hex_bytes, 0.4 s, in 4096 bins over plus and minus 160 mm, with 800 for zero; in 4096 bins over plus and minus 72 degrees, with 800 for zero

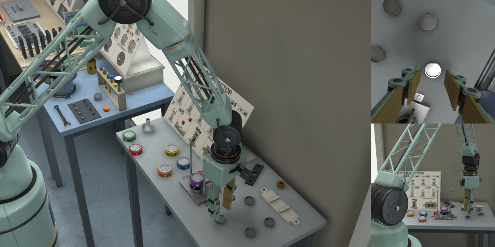R 117 1133 1013, -1 100 1, -70 0 -71, 50. Camera 2047, 0 61 79, 100 0 0

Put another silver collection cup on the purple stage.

7FD7F884C800800800B71
